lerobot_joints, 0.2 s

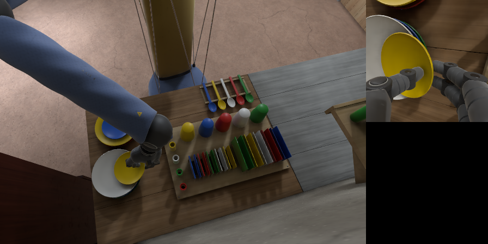R joints 91 40 -123 91 -72 -10 57, 763 -410 79, -1 -30 -96, 6 95 -30, 11, tips 0 -17 177, 15 15 178, -15 16 178. Torso joints 860. Base. Camera 983 -315 927, -37 14 -92, 33 94 1
{"j1.pos": 90.9, "j2.pos": 39.7, "j3.pos": -122.5, "j4.pos": 91.4, "j5.pos": -72.2, "j6.pos": -10.4, "j7.pos": 56.6, "grip.pos": 7, "thumb_x.pos": 0.0, "thumb_y.pos": -17.4, "thumb_z.pos": 176.8, "index_x.pos": 15.2, "index_y.pos": 15.5, "index_z.pos": 178.5, "middle_x.pos": -15.2, "middle_y.pos": 16.0, "middle_z.pos": 178.3, "t1.pos": 860.4, "forward.pos": 0.0, "left.pos": 0.0, "turn_left.pos": 0.0}

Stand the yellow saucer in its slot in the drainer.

{"j1.pos": 90.8, "j2.pos": 39.7, "j3.pos": -122.5, "j4.pos": 91.3, "j5.pos": -72.1, "j6.pos": -10.4, "j7.pos": 56.5, "grip.pos": 0, "thumb_x.pos": 0.0, "thumb_y.pos": -12.0, "thumb_z.pos": 176.8, "index_x.pos": 15.2, "index_y.pos": 9.5, "index_z.pos": 178.5, "middle_x.pos": -15.2, "middle_y.pos": 10.5, "middle_z.pos": 178.3, "t1.pos": 860.4, "forward.pos": 0.0, "left.pos": 0.0, "turn_left.pos": 0.0}
